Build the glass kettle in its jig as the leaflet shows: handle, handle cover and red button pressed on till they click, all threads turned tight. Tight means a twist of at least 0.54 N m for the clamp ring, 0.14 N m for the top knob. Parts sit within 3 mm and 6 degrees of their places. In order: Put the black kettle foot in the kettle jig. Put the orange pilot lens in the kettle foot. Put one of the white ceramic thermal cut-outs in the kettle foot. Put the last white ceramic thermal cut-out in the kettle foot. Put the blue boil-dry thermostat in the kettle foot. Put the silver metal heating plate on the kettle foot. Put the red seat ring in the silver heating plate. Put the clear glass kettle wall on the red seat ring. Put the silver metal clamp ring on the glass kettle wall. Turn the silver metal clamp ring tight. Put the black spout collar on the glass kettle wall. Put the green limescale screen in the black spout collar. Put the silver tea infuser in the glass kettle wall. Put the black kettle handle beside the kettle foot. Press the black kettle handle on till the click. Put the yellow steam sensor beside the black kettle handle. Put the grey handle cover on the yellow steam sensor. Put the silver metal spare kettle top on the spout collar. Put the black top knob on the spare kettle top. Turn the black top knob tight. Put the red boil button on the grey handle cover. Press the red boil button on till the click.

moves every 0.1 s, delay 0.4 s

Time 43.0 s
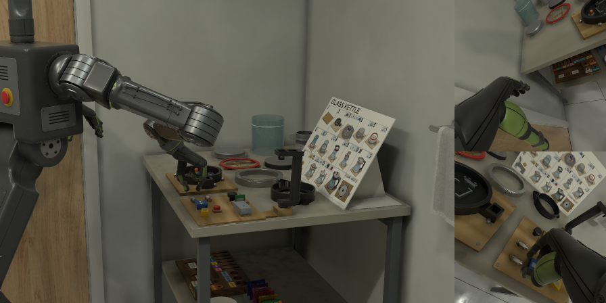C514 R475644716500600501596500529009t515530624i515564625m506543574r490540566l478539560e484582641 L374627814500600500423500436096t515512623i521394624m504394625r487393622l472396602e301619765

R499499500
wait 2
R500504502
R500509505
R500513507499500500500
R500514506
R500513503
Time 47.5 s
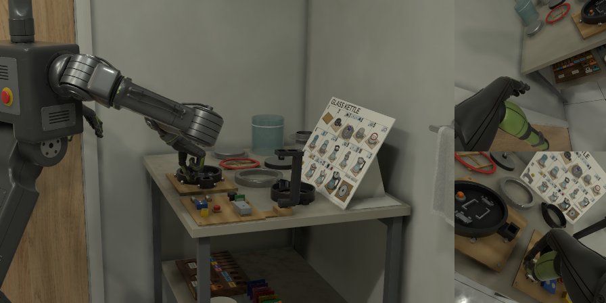C514 R473641732500600500596500528000t516542623i517552625m507544563r490543557l478542551e483586657 L374627814500600500423500436096t515512623i521394624m504394625r487393622l472396602e301618765

R519507482501504500500t499491501i498511501m499499508r500497505l501498506
R524510476501505500500t499491501i498511501m499499507r500499507l500499505
R523509477500505500500t500494501m500499503
R518506483500504500500m500500501l500500502
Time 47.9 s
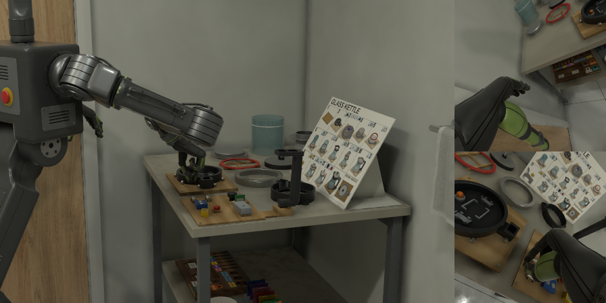C514 R474641732500600499596500528000t515539623i517552625m507544566r490542558l479541552e483586656 L374627814500600500423500436096t515512623i521394624m504394625r487393622l472396602e301618765

R510503491500503500500
Rr500500501
R499499499
hold
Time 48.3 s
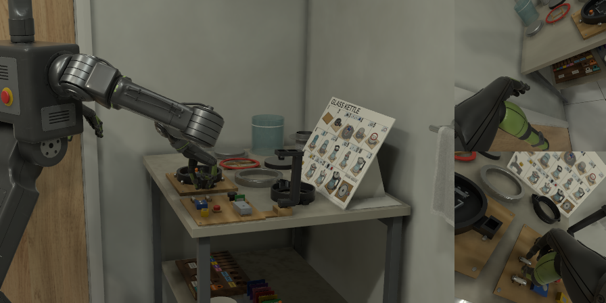C514 R483645723500600500598500521007t514530624i515562626m506543574r490540565l479539558e484584647 L374626814500600500423500436096t515512623i521394624m504394625r487393622l472396602e301618765

hold
hold
R501504501500497500500
R502509503500494500500
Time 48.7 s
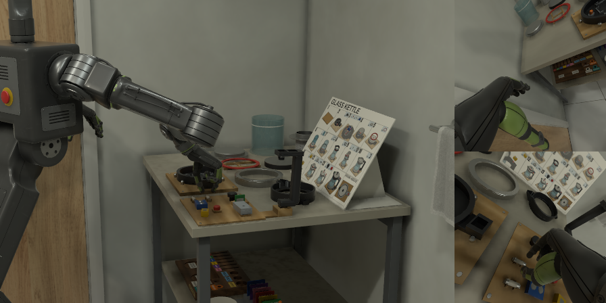C514 R486646721500600500598500519009t515529625i515563626m506543574r490540566l479539559e484583644 L374627814500600500423500436096t515512623i521394624m504394625r487393622l472396602e301618765

R502513504500493500500
R501514504501494500500
R500513502501496500500e500501502
R499510500
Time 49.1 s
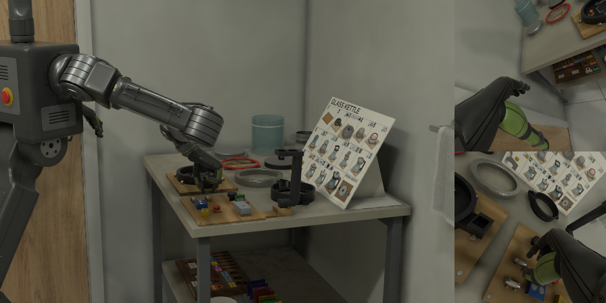C514 R486648721500600500598500522009t515529625i515563626m506543574r490540566l479539559e484583644 L374627814500600500423500436096t515512623i521394624m504394625r487393622l472396602e301618765

R498507499i500502500
hold
hold
hold
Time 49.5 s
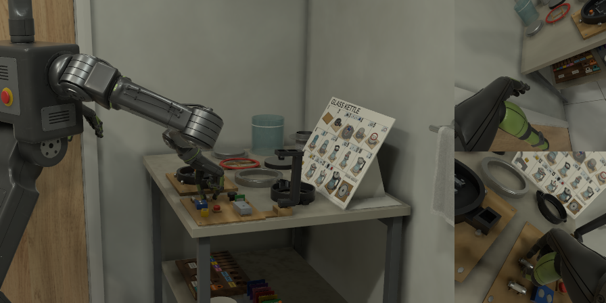C514 R487653723500600501596499529008t515529625i515562625m506543574r490540566l479539559e483584644 L374627814500600500423500436096t515512623i521394624m504394625r487393622l472396602e301618765

R499510497i500502501
R500513496t500505500i500497501
hold
Ri500496500
R499514496t500507500i501493500
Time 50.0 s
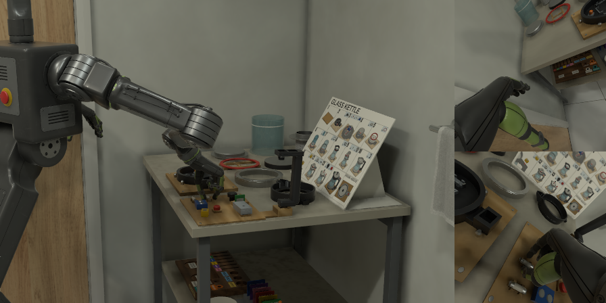C514 R487653723500600501596499529008t515530624i515563625m506543574r490540566l479539559e483584644 L374626814500600500423500436096t515512623i521394624m504394625r487393622l472396602e302618765

Rt500508499
Rt500507499i501492499
Ri501491498
Rt501511497i502490497r500500499
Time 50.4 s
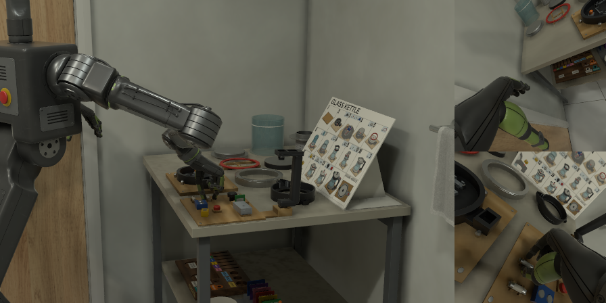C514 R487653723501600502596499529008t515530625i515561626m506543574r490540566l479539559e483584644 L373626814500600500423500436096t515512623i521394624m504394625r487393622l472396602e301618765

Rt501515496i503486496m500500497r500500497l500500498
Rt501517495i502486495l501500497
Rm500500497r500500497
Rm500500497r500500497l501501497
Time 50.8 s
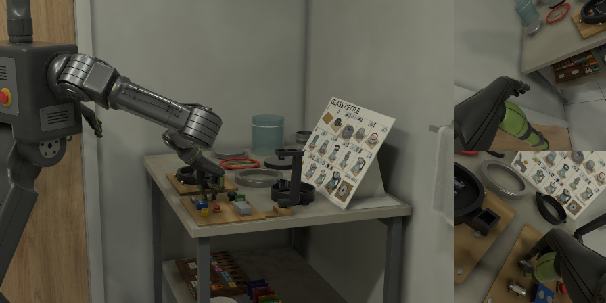C514 R488652723501600502596498529006t515530626i515559627m506543574r490540566l479539559e483584644 L373626814500600500423500436096t515512623i521394624m504394625r487393622l472396602e301619765

Rm500500497r500500497
hold
Ri502490496m500500497r500500497l500500498
R500512496
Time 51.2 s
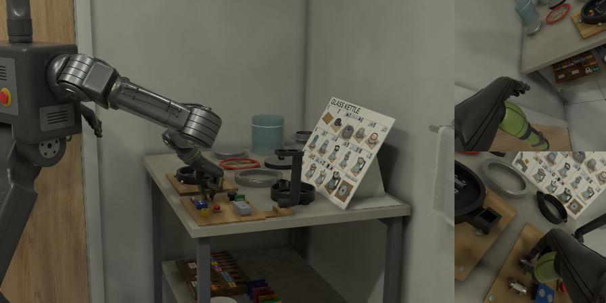C514 R487653723500600502596499529000t515534625i516553625m506543571r490540563l479539556e483584644 L373626813500600500423500436096t515512623i521394624m504394625r487393622l472396602e302619765

R500507496m500500497r500501497l500500498
R500499496
R500487496m500500497l500501498
R501474497
R500467498m500501498r500501499
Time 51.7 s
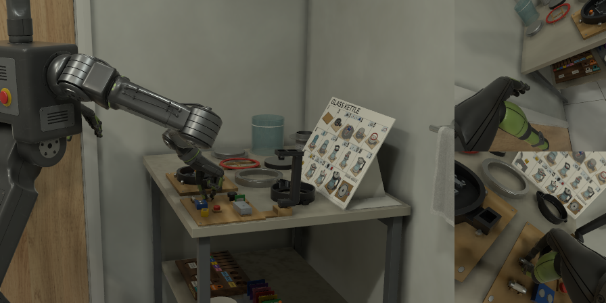C514 R487653723500600502596500529000t516534625i517553625m506544567r490540559l479540553e483584644 L373626814500600500423500436096t515512623i521394624m504394625r487393622l472396602e302619765

R498468499t502512496l500501499
R499476499m500501499
R500484500r499501499
R500492500
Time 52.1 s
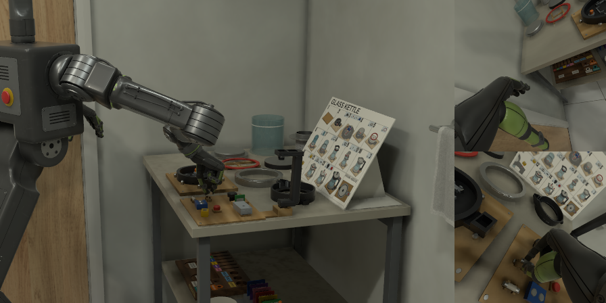C514 R488646722500600500596500529000t515535624i517554625m506544564r490541557l478541551e484582642 L374627814500600500423500436096t515512623i521394624m504394625r487393622l472396602e302619765

hold
R499498499
hold
hold
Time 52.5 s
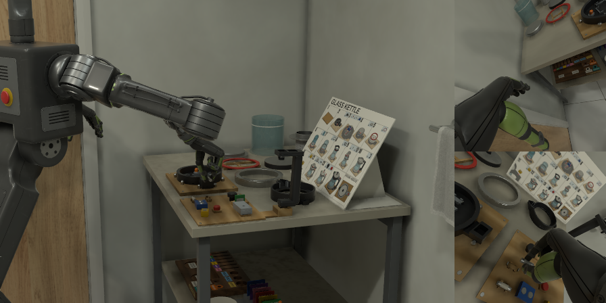C514 R487637722500600500596500529000t515535624i517554625m506545563r490542556l478542551e485578641 L374627814500600500423500436096t515512623i521394624m504394625r487393622l472396602e301618765

B500501502
B500501504
B499502507
B499503510
Rt503512496r500501500 B499505513
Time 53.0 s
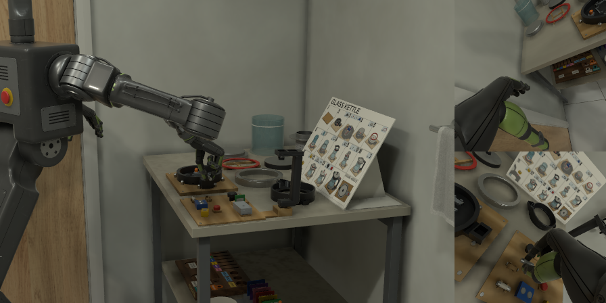C514 R487637722500600500596500529000t515535624i517554625m506545563r490542556l478542551e485578641 L374626814500600500423500436096t515512623i521394624m504394625r487393622l472396602e301618765

B499505514
B499505515
B499505516
B499506517
